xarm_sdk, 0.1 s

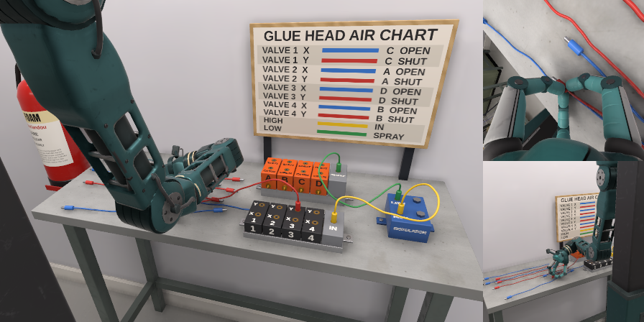R 386 151 16, -10 51 -85, 20 -83 -52, 7, tips 0 -7 131, 12 7 136, -13 7 136. Base. Camera -190 -326 534, 80 35 -48, 37 -93 -5
arm.set_servo_cartesian([386.0, 150.5, 15.7, -148.7, -1.1, 13.1])
arm.set_gripper_position(39)
arm.move_thumb(0.0, -7.2, 131.4)
arm.move_index(11.7, 6.7, 136.1)
arm.move_middle(-12.6, 7.3, 136.1)
base.move(0.0, 0.0, 0.0)

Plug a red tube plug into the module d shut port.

arm.set_servo_cartesian([390.5, 139.6, 48.1, -155.1, -9.2, 13.7])
arm.set_gripper_position(0)
arm.move_thumb(0.0, -6.6, 131.6)
arm.move_index(1.5, 1.2, 128.3)
arm.move_middle(-3.0, 1.5, 128.8)
base.move(-0.1, 0.0, 0.0)
